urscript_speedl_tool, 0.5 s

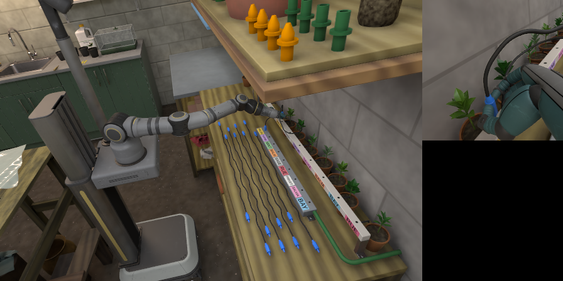R 257 681 1049, 74 53 42, 50 0 -87, 3, tips 15 28 90, 15 49 92, 5 37 53. Base. Camera 814, -8 60 80, 99 13 0

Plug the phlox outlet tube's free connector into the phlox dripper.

speedl(in_tool([0.000, 0.000, 0.000, 0.00, -0.01, 0.00]), a=5)
rq_move(255)
set_thumb([0.002, 0.003, -0.001])
set_index([0.002, -0.003, -0.002])
set_middle([0.000, 0.000, 0.000])
set_base([0.000, 0.000, 0.000])
